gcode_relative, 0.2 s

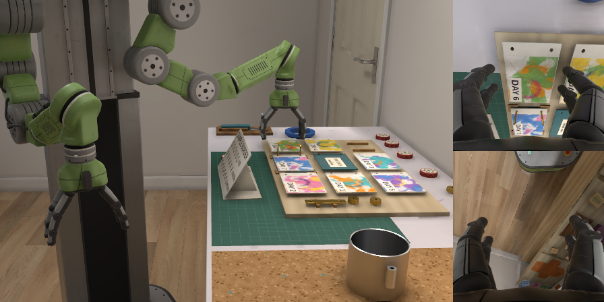R 404 -140 30, 0 0 -100, 0 100 0, 126, tips 18 -74 147, 18 74 147, -18 74 147, -18 -74 147. L 81 565 55, 0 0 -100, 44 90 0, 108, tips 18 62 147, 18 -62 147, -18 -62 147, -18 62 146. Base. Camera 1339 -315 490, -84 45 -31, 47 88 0

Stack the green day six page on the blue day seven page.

T2 G91 G1 X-0.1 Y2.7 Z-12.2 A0.0 B0.0 C0.0 S108.6
